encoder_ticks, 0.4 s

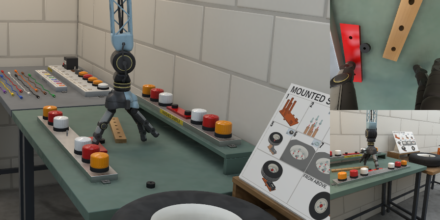R joints -1 81 -2 96 30 4 -14, 631 -10 878, 0 0 -100, 97 -26 0, 152, tips 0 -93 175, 30 125 157, 0 90 178, -30 125 157. Torso joints 933. Camera -478 -1518 1448, 64 73 -24, 76 -65 5
2037,2965,2023,3139,2387,2096,1885,152,0,-93,175,30,125,157,0,90,178,-30,125,157,933

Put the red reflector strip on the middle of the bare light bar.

2060,2966,2027,3143,2376,2087,1873,152,0,-92,176,30,124,157,0,90,178,-30,125,157,933
